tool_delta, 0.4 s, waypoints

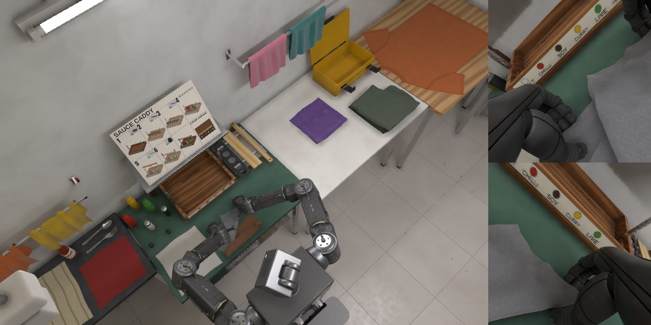R -214 1789 707, 1 100 -1, -64 1 77, 32, tips 13 18 104, 17 64 106, 4 60 105, -10 60 102, -23 62 92. L -323 1788 581, 1 100 -1, 64 -1 -77, 26, tips 12 -21 105, 17 -61 106, 4 -58 105, -10 -58 102, -23 -59 92. Base. Camera 1821, -9 87 48, 99 10 0

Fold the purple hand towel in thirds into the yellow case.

R500499503501500500487t500506500i500493499m500492500r500492500l500492500 L500501503499500500484t500492499i500509500m500508500r500508500l500508500 B500500500
